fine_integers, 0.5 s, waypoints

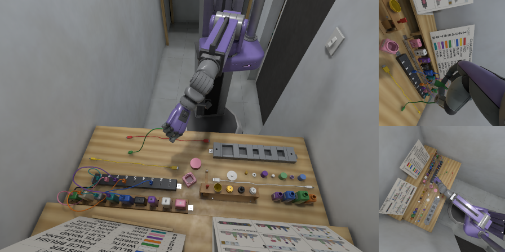R 583 -334 282, -11 -66 -75, 99 -16 0, 0, tips 18 36 104, 19 59 104, 7 33 70, -8 29 64, -17 31 56. Base. Camera 961 -273 891, -55 4 -83, 9 100 -2
58337,-33398,28157,19594,16653,-7511,0,1764,3582,10378,1878,5885,10384,674,3256,6994,-818,2887,6395,-1711,3099,5623,0,0,0

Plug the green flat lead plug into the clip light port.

58031,-34232,31756,18462,15479,-9023,23,1838,4323,9878,2072,4976,9861,672,3262,6992,-853,2896,6349,-1690,3125,5702,1,24,1
